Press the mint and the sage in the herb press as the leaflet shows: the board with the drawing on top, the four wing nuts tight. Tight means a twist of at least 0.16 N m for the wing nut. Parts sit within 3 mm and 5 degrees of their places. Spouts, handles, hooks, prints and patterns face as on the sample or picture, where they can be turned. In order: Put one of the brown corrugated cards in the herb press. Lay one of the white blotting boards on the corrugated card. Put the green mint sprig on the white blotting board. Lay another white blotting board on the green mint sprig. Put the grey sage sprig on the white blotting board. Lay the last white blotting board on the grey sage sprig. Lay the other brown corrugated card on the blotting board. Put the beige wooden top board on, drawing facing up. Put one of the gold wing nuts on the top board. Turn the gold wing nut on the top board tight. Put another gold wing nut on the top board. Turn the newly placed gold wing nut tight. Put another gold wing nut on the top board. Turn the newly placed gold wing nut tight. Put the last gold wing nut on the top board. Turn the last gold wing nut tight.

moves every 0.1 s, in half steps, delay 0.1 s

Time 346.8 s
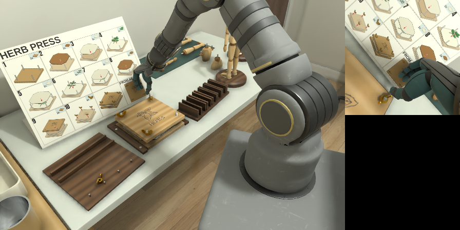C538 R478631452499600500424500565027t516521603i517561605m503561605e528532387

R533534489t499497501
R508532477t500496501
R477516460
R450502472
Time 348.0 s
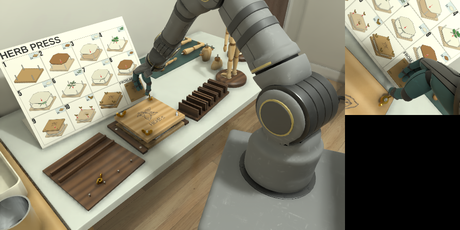C538 R478632453499600500424500565028t518520604i517561605m503561605e528532387

R537530493t496498500
R516532481t499495501
R487520463t501495501e515498507
R457504466e483500491
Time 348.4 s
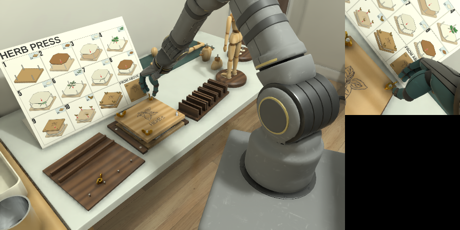C538 R483634450499600500424500565026t512522604i517561605m503561605e534531389

R441498491t501498500
R453500528
R475502554t504503500
R503490554t504509500
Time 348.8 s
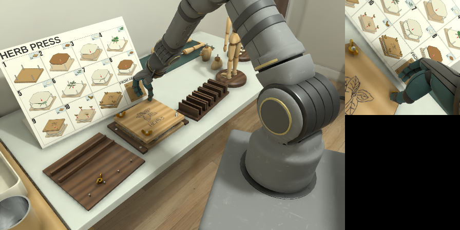C538 R477635447500600500424500565038t510510605i517561605m503561605e529532388

R521478538t499513499
R528468504t495514499
R530468478t493511498
R538496481t492506499
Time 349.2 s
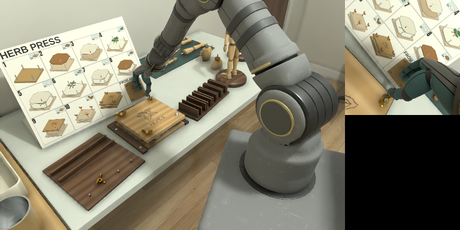C538 R478632453499600499424500565029t519519604i517561605m503561605e527533387

R539526493t495500500
R521534484t499496501
R493524465t501494501
R461506463
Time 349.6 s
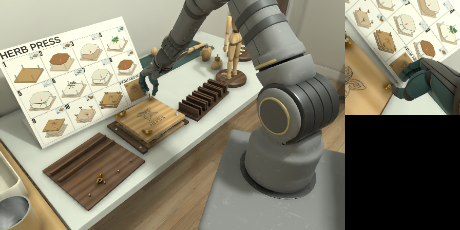C538 R483634450499600500424500565025t512523604i517561605m503561605e533531389

R443498483
R450500520
R468502549t504502500
R498492554t504507499
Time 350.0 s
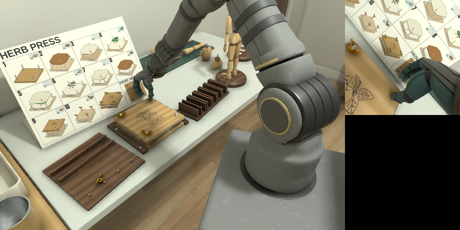C538 R477635447500600500424500565037t510511605i517561605m503561605e530531388

R518480544t501513499
R527472512t496514499
R523472486t494513499
R516482477t492508499
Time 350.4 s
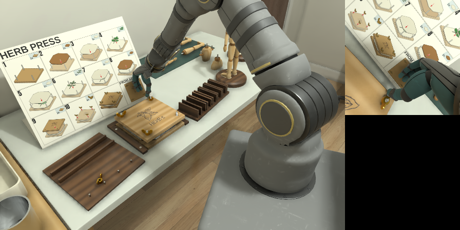C538 R477633453499600499424500565031t519517605i517561605m503561605e527533388

Rt493503499
Rt497497500
Rt500494501
hold
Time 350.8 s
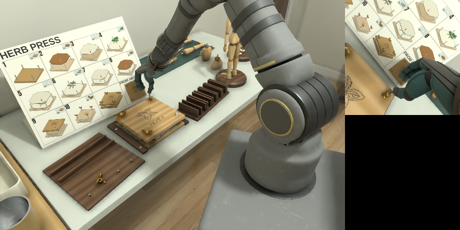C538 R479631450499600500424500565024t511524603i517561605m503561605e530530386

hold
R502496498502482498500
R502496494502464498500
R505494492502450500500
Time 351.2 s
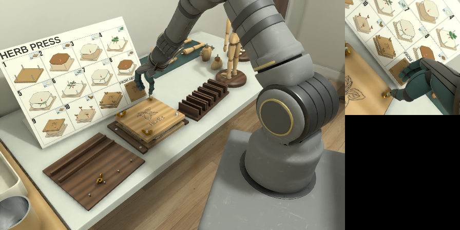C538 R480631450500600500423500564029t512519605i517561605m503561605e530530386

R507496493500446500500
R507496491500444500500
R509496491498444500500
R509496491498444500500
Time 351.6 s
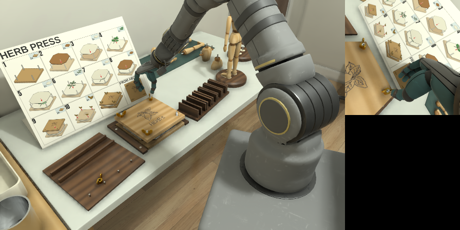C538 R480630449500600501408500539029t512519605i517561605m503561605e532531389

R509494491500444500500
R511494491500446500500
R511494489500446500500
R511496489500444500500
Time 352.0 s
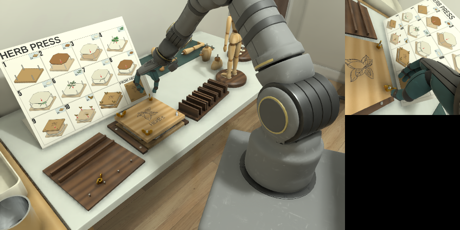C538 R482629447500600501400500508029t512519605i517561605m503561605e534533392

R511498489500446500500
R507498493500462500500
hold
hold
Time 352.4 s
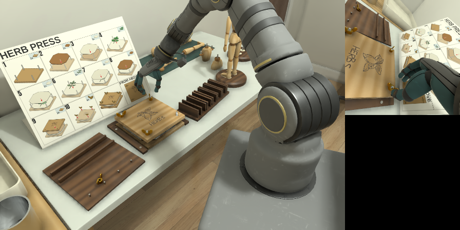C538 R484629445500600501402500479029t512519605i517561605m503561605e534537395

hold
hold
R488518497498496498500
R478536494498492498500
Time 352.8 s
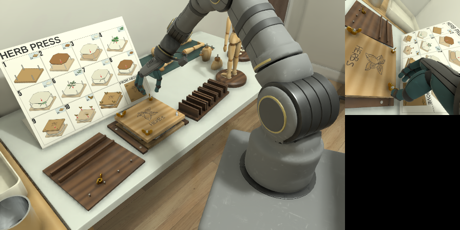C538 R484628445500600501403500476029t512519605i517561605m503561605e534537395

R477544482498488498500
R482538472498488500500
R468518471500488500500
R451502482500488500500
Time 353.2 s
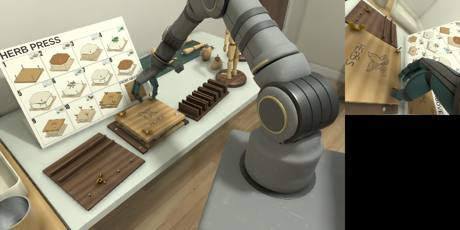C538 R481635442501600500404501471030t512518605i517561605m503561605e532541397

R451498512500488500500t501502500
R464500541500488500500t501506499
R494496552500488502500t498508499
R516488548500488502500t493508499
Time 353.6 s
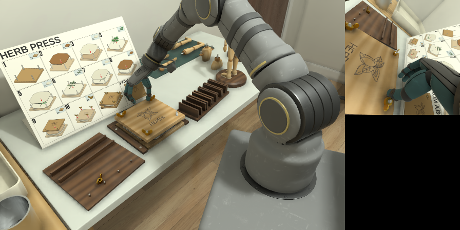C538 R474635444501600499407501464033t519515605i517561605m503561605e529545398

R532472521500488500500t491504499
R540462497500488500500t493500500
R546464484502488500500t495497500
R544476484500488500500t498496500
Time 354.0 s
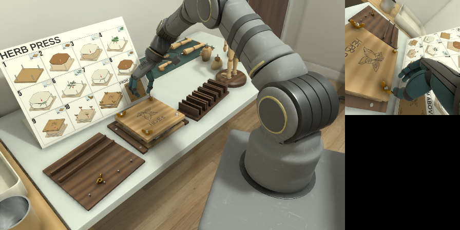C538 R479631447501600499409500458025t511523604i517561605m503561605e530547400

R531488489500490500500t501496500
Rt503497501
hold
hold
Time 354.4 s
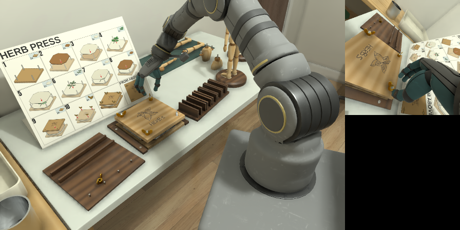C538 R484629445500600500411500454030t511518604i517561605m503561605e533543399

hold
R500500500500508500500t501503500i500498500m501497500
R500502500500518500500t500506500i500496500m501495500
R500504500500530500500m500495500
R498506500500540500500t500505500i500496500m500495500
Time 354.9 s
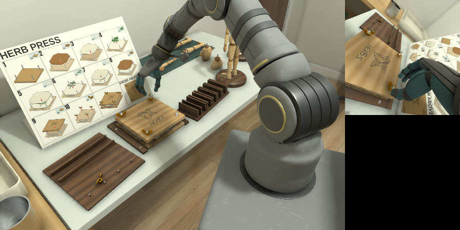C538 R484629445500600500410500457025t513520605i517559605m504558605e533542398

R498508500500546500500t500504500i500496500m500495500
R498510498500548500500i500496500
R498512498500544500500t500503499i500499500m500499500
R498514498500536500500t501511497i500494499m500497499
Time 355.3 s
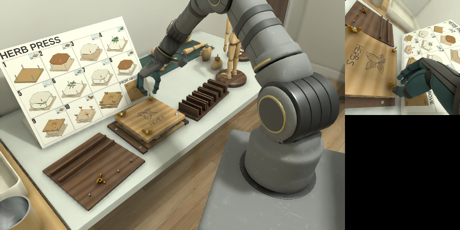C538 R484630445500600500402500479015t513526605i517554605m504552605e534538396

R500522500500524500500t500502500i500499500m500499500
R500524500500516500500t501507498i500495499m500497499
R500520500500522500500t499495502i500501501m500501501
R498510500500534500500t500495501
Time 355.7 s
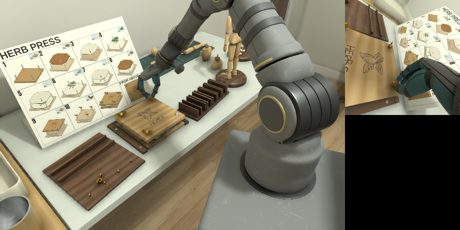C538 R484633445500600500400500496006t513531603i517551605m504551605e535536395

R498504500502544500500
R498500500502548500500m500501500
R498500500500550500500t500499500e496478478
R498500500500550500500
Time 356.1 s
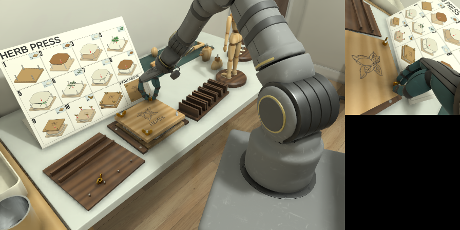C538 R483635445500600500401500517012t513527604i517552606m504552606e535534393

R498500500500552500500
R498500500500552500500
R498498500500552500500
R498498502500550500500
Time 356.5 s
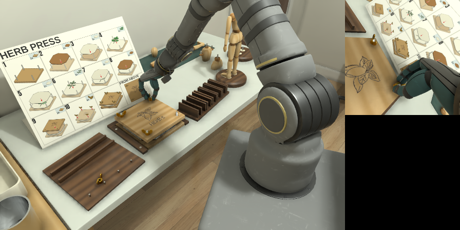C538 R483635445500600500410500545013t513526604i517552606m504552605e535531390

R498500502500550500500e491490485
R500500500500550498500
R500502500500552498500t501502500m500499500
R500500500500552498500
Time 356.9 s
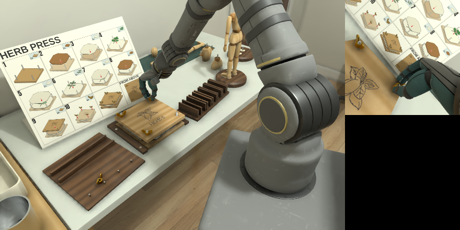C538 R483635446499600500427500568014t512525605i517552606m504553606e534529388

R498498504500552500500m500498499
R498496504500552500500
R498496504500552500500m499497499
R500498504502552500500t502502500m499496499
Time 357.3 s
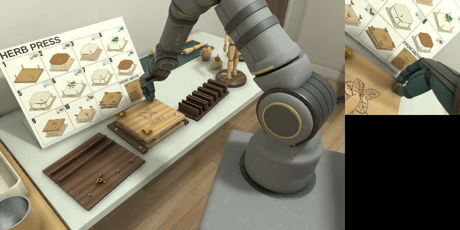C538 R482635445500600499449501586014t512526605i517552606m504554606e522529379

R500498504502552500500
R500498502502552500500t504504499m500495498
R502498502500552500500
R502498502500552500500e481512488
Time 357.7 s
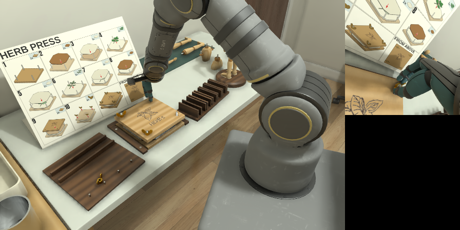C538 R482635446500600500475500597016t510524605i517552606m503554606e514531372

R502498502500542500500t506506499m499494498
R502498502500532498500t507507499
R500498502500524498500t508508498m499494497
R502498500500520500500t509508498m499493497
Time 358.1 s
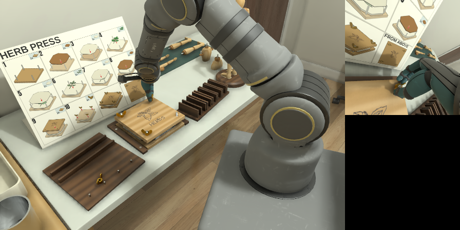C538 R482635446500600500499500600017t508523605i517552606m504554606e512533371

R502498500500518500500t510509498
R502498500500518500500t511510498m500493497
R500500500500496500500t512511498
hold
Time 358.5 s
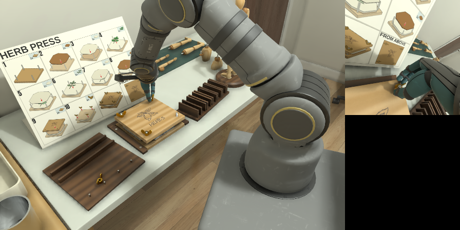C538 R482635446500600500510500600016t509523605i517552606m503553606e511534371

Rt513512497
Rt513512497
Rt513513497m500493497
R498498502500500500500t513508497i500505500m499498497
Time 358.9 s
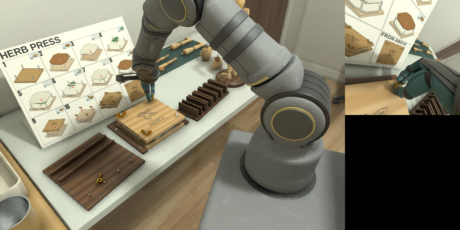C538 R482635446500600500505500600016t510524605i517552606m504553606e512533371

R498498502500496500500
R498498502500490500500t513507496m499499497
R498498502500482500500t513507497
R498494502500474500500
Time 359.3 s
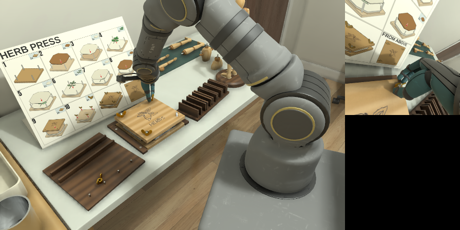C538 R482635446500600500502500600019t511524604i517556606m503554604e512533371

R498492502502466500500t513506498m499499499
R498482502502468500500t512505498m499499500
R498470502500476500500
R494458500500484500500t508505499m500499501
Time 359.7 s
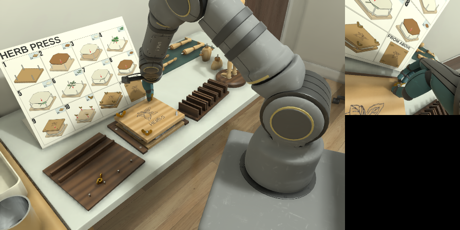C538 R483634446500600500486500599019t517524604i517557606m503555604e514531372

R494450498500490500500t504506499m500500501
R491456483500486500500t499503500m501502501
R485470459500474500500t492496502
R474486428500456500500t491495502
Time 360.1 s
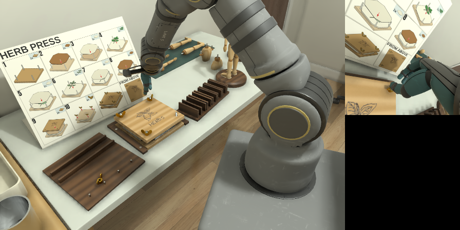C538 R482627446500600500477500597015t523528603i517557606m503555605e520526372

R463500393498436500500t493495501
R455510368498422500500e501478442
R452516354498414500500e497482442
R451518347498412500500e496488448
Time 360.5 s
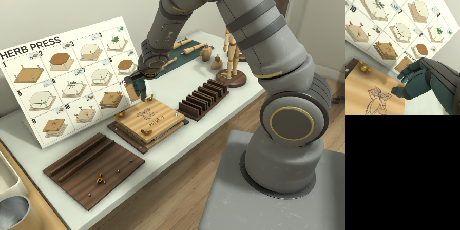C538 R477626431500600500449500586021t514522605i517557606m503556605e522522365

R449520345500410500500e497490460
R449522345500408500500
R449524345498408500500
R449524347498408500500
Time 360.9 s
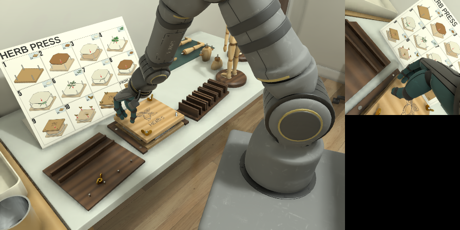C538 R468629406501600501414500550022t513522605i517557606m503556605e521520357

R449524347498410500500
R452522357498414500500
R456520372498422500500
R466514399498436500500
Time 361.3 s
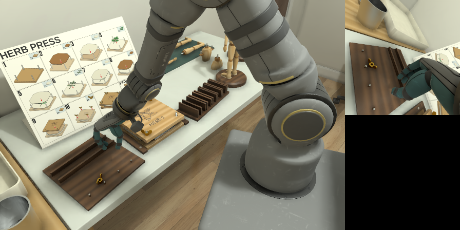C538 R460633382500600501400500502022t513522605i517557606m503556605e519521354

R476510428498454500500
R486506455498472500500
hold
hold
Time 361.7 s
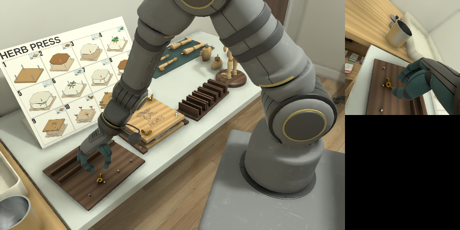C538 R455635367500600500404501472022t513522605i517557606m503556605e516523353

hold
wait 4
R500500504
hold
hold
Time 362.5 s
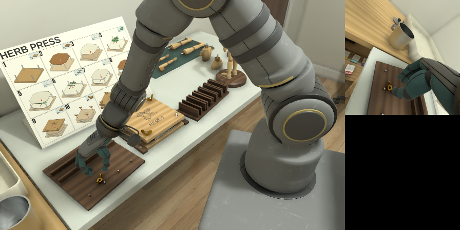C538 R455635366500600500405500470022t513522605i517557606m503556605e515524352

hold
R500504500
R500512500
R498524502500502502500
R498536502
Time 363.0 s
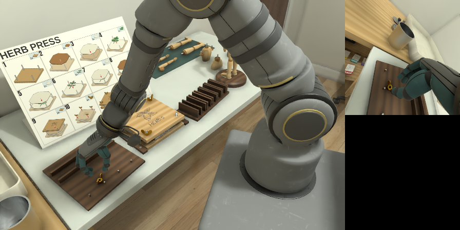C538 R455636366501600500405501470022t513522605i517557606m503556605e515524353

R498542502
R498540502500502500500
R500532502
R500520502
